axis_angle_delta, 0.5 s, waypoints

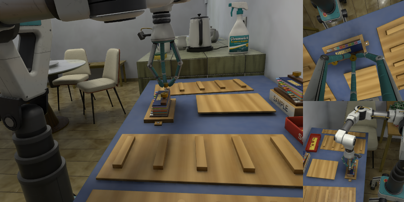R 446 195 892, 0 0 -100, 66 75 0, 18, tips 0 -16 198, 13 7 199, -13 8 199. Camera 606 -539 1084, -27 91 -32, 96 26 -8

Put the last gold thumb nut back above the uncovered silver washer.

position: 0.0 0.1 -0.1; rotation: -0.61 0.61 0.50 0.2; gripper: 0.3; thumb: 0.0 0.9 -0.3; index: -1.1 -0.7 -0.4; middle: 1.0 -0.8 -0.4
